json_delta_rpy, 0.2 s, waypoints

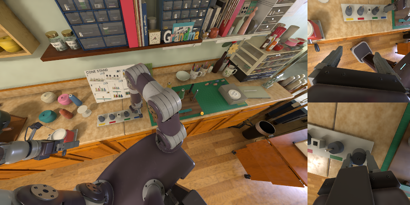R 434 -192 64, 30 0 -95, -1 -100 0, 43. L 360 224 278, 13 -42 -90, -69 -69 22, 94. Base. Head -38 56. Camera -3 -42 826, 44 -35 -83, -62 -79 0

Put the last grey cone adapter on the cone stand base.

{"right": {"position": {"x": -0.1, "y": -1.3, "z": -22.9}, "rotation": {"roll": -0.1, "pitch": -0.2, "yaw": 0.0}, "grip": 0.35}, "left": {"position": {"x": 0.4, "y": -0.9, "z": -0.1}, "rotation": {"roll": 0.1, "pitch": 0.0, "yaw": 0.0}}, "base": {"forward": 0.1, "left": -0.1, "turn_left": 0.0}}
